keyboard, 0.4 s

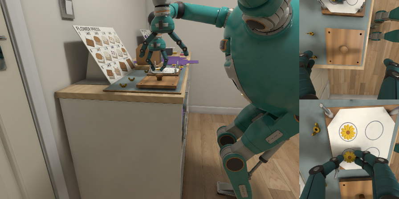R 36 166 942, 2 100 0, 98 -2 -22, 25, tips 0 -22 145, 12 21 146, -12 20 146. L 53 83 753, 3 100 8, 97 -1 -22, 126, tips 0 91 135, 12 -90 136, -12 -90 136. Base. Camera 1016, -1 34 94, 100 4 0

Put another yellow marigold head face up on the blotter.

R> z7 thumb 0 -5 1 index 0 6 1 middle 0 6 1
